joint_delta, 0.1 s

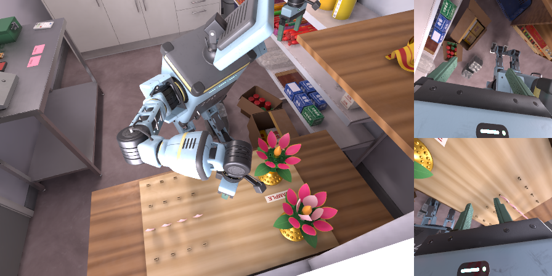R joints 147 46 -106 85 -69 104 10, 526 -317 202, -11 -6 -99, 47 -88 0, 48. L joints 64 129 11 124 148 -107 34, 213 362 341, 0 0 -100, 0 -100 0, 110. Torso joints 394. Base. Camera 737 -523 890, -49 34 -81, 65 76 -7

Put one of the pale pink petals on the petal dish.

R505568456503501483661500 L501501501498501498499500 T499 B500500500
